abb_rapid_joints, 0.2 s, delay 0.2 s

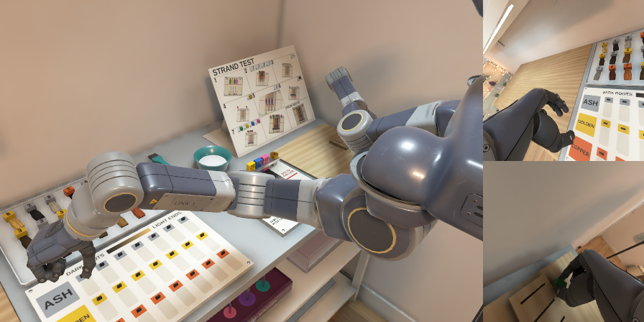R joints 3 63 58 48 -85 -105 105, 464 -482 35, 0 0 -100, -89 -46 0, 2, tips 15 33 124, 16 56 126, 7 43 71, -10 40 64, -21 39 57. L joints 1 64 61 95 -42 -88 -32, 457 525 165, 0 -1 -100, -71 -70 1, 36, tips 16 -21 124, 24 -72 126, 6 -72 125, -10 -40 66, -22 -39 60. Torso joints 540. Base. Camera -43 627 692, 58 -59 -56, -70 -72 3
T_ROB_R: MoveAbsJ [2.6,63.0,58.0,48.3,-84.7,-104.6,104.9], vmax, fine, tool0;
T_ROB_R: g_MoveTo 2.3;
T_ROB_R: Set_thumb [14.8,32.6,124.4];
T_ROB_R: Set_index [16.1,56.3,125.8];
T_ROB_R: Set_middle [6.6,43.5,71.1];
T_ROB_R: Set_ring [-9.9,39.8,63.6];
T_ROB_R: Set_little [-20.9,39.3,57.5];
T_ROB_L: MoveAbsJ [1.0,64.5,60.8,95.1,-42.0,-88.2,-32.4], vmax, fine, tool0;
T_ROB_L: g_MoveTo 35.8;
T_ROB_L: Set_thumb [15.5,-21.2,123.9];
T_ROB_L: Set_index [23.9,-71.7,125.6];
T_ROB_L: Set_middle [6.1,-72.3,125.0];
T_ROB_L: Set_ring [-10.2,-40.5,65.8];
T_ROB_L: Set_little [-21.6,-38.9,59.6];
Set_torso [540.4];
Set_base [0.0,0.0,0.0];

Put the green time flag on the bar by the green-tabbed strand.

T_ROB_R: MoveAbsJ [-3.5,63.7,57.0,56.7,-87.0,-105.9,95.6], vmax, fine, tool0;
T_ROB_R: g_MoveTo 0.4;
T_ROB_R: Set_thumb [16.8,47.4,119.6];
T_ROB_R: Set_index [19.0,41.4,120.9];
T_ROB_R: Set_middle [6.6,43.5,68.1];
T_ROB_R: Set_ring [-9.8,39.8,59.9];
T_ROB_R: Set_little [-19.9,39.3,54.5];
T_ROB_L: MoveAbsJ [1.1,64.5,60.8,95.1,-41.9,-88.1,-32.5], vmax, fine, tool0;
T_ROB_L: g_MoveTo 36.0;
T_ROB_L: Set_thumb [15.5,-21.3,124.0];
T_ROB_L: Set_middle [5.9,-72.5,124.9];
T_ROB_L: Set_ring [-10.2,-40.7,65.3];
T_ROB_L: Set_little [-20.9,-39.5,59.6];
Set_base [-0.1,0.0,0.0];
